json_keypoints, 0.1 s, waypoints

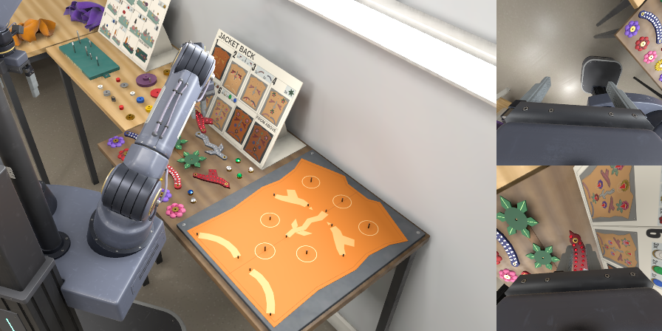R 612 -141 72, 0 0 -100, 63 -77 1, 24. L 339 301 259, 0 0 -100, 0 -100 0, 110. Base. Camera -645 -694 1086, 71 21 -68, 29 -96 0
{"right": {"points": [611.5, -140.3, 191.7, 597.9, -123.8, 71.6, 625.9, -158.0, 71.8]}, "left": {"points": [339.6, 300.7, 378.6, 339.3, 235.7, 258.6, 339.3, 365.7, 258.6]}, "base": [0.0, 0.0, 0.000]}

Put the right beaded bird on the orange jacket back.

{"right": {"points": [582.2, -188.7, 192.0, 575.8, -181.1, 72.0, 588.9, -196.2, 72.0]}, "left": {"points": [339.6, 300.8, 378.6, 339.5, 236.0, 258.5, 339.5, 366.0, 258.6]}, "base": [-0.2, -0.5, 0.000]}
